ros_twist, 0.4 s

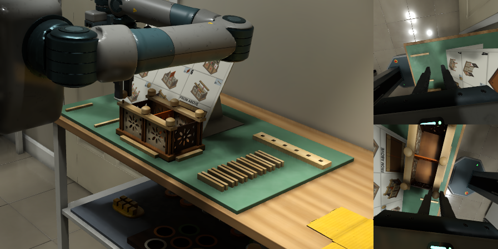R 422 53 142, 0 0 -100, -100 -8 0, 24. L 516 265 165, 0 0 -100, 100 -1 0, 36. Camera -596 -1293 747, 64 67 -38, 74 -67 5

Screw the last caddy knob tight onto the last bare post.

right_twist: {linear: {x: 0.002, y: 0.000, z: -0.027}, angular: {x: -0.01, y: -0.02, z: 0.00}}
right_gripper: {position: 0.000}
left_twist: {linear: {x: 0.000, y: 0.000, z: 0.000}, angular: {x: 0.00, y: 0.00, z: 0.00}}
left_gripper: {position: 0.036}
